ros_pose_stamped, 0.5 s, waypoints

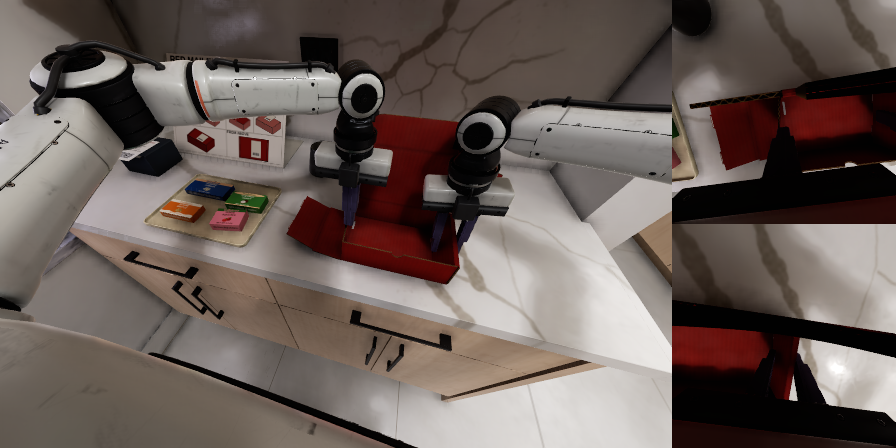R 491 -126 956, 0 -13 -99, 1 -99 13, 31. L 488 89 984, 0 0 -100, 2 -100 0, 0. Base. Head 16 48. Camera 145 22 1347, 65 19 -74, 28 -96 0
right_pose: {position: {x: 0.4906, y: -0.1257, z: 0.9565}, orientation: {x: 0.998, y: 0.005, z: 0.001, w: 0.067}}
right_gripper: {position: 0.0315}
left_pose: {position: {x: 0.4880, y: 0.0888, z: 0.9836}, orientation: {x: -1.000, y: -0.011, z: -0.002, w: 0.002}}
left_gripper: {position: 0.0000}
base: {forward: 0.0000, left: 0.0000, turn_left: 0.000}
head: {pan: 0.280, tilt: 0.834}

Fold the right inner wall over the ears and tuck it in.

right_pose: {position: {x: 0.4912, y: -0.1319, z: 0.9544}, orientation: {x: 0.995, y: 0.005, z: 0.000, w: 0.100}}
right_gripper: {position: 0.0234}
left_pose: {position: {x: 0.4863, y: 0.0894, z: 0.9781}, orientation: {x: -1.000, y: -0.010, z: 0.002, w: -0.001}}
left_gripper: {position: 0.0005}
base: {forward: 0.0002, left: 0.0000, turn_left: 0.000}
